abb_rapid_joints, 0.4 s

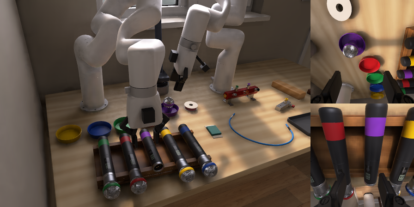R joints -73 -41 88 137 55 52 159, 471 -202 111, 12 2 -99, 1 100 2, 58. L joints 29 -20 30 147 28 45 119, 236 -11 168, -6 -21 -98, 99 -17 -2, 72. Camera 1023 -362 585, -81 27 -52, 30 95 4
T_ROB_R: MoveAbsJ [-72.9,-40.8,87.8,137.1,55.3,51.5,158.9], vmax, fine, tool0;
T_ROB_R: g_MoveTo 57.5;
T_ROB_L: MoveAbsJ [28.8,-20.0,29.6,147.3,27.5,45.0,119.1], vmax, fine, tool0;
T_ROB_L: g_MoveTo 72.3;

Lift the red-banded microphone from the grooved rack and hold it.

T_ROB_R: MoveAbsJ [-77.2,-39.3,86.1,136.1,51.4,54.6,156.2], vmax, fine, tool0;
T_ROB_L: MoveAbsJ [29.7,-15.6,7.0,139.9,45.8,54.0,74.6], vmax, fine, tool0;
